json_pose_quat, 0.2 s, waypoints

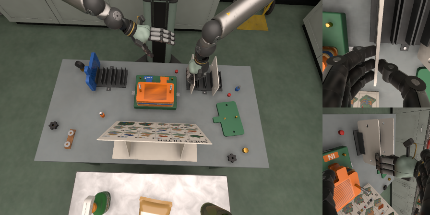R 435 23 259, -1 78 -63, -1 63 78, 126, tips 0 -76 145, 23 74 147, 0 74 147, -23 74 147. L 510 200 129, 1 0 -100, 0 100 0, 0, tips 0 8 145, 23 -7 146, 0 -7 147, -23 -7 146. Base. Camera 987 32 906, -37 1 -93, -4 100 3
{"right": {"position": [0.435, 0.023, 0.259], "rotation": [0.002, 0.008, -0.903, -0.429], "gripper": 0.126, "thumb": [0.000, -0.076, 0.145], "index": [0.023, 0.074, 0.147], "middle": [0.000, 0.074, 0.147], "ring": [-0.023, 0.074, 0.147]}, "left": {"position": [0.510, 0.200, 0.129], "rotation": [0.003, -0.002, 1.000, 0.000], "gripper": 0.000, "thumb": [0.000, 0.008, 0.145], "index": [0.023, -0.007, 0.146], "middle": [0.000, -0.007, 0.147], "ring": [-0.023, -0.007, 0.146]}, "base": [0.000, 0.000, 0.000]}

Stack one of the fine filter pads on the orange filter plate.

{"right": {"position": [0.434, 0.023, 0.260], "rotation": [0.004, 0.013, -0.904, -0.428], "thumb": [0.000, -0.075, 0.145], "index": [0.023, 0.073, 0.147], "middle": [0.000, 0.073, 0.147], "ring": [-0.023, 0.073, 0.147]}, "left": {"position": [0.509, 0.195, 0.195], "rotation": [0.002, -0.003, 1.000, 0.001], "thumb": [0.000, -0.024, 0.123], "index": [0.023, 0.009, 0.138], "middle": [0.000, 0.012, 0.138], "ring": [-0.023, 0.009, 0.138]}, "base": [-0.001, 0.000, 0.000]}
